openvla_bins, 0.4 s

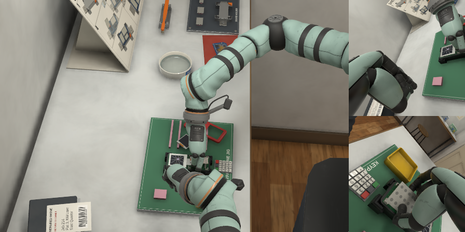R 60 119 1430, -2 66 75, -8 75 -66, 11, tips 14 22 90, 15 54 90, 5 37 57. L 3 162 1246, -14 52 84, 59 72 -35, 0, tips 18 -36 68, 15 -37 103, 5 -37 63. Base. Camera 1185, 1 -66 -75

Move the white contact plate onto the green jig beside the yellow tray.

128 122 122 128 128 128 42 128 127 128 128 130 129 128 128 133 128 128 128 128 128 128 0 128 128 128 128 128 128 128 128 128 128 128 128
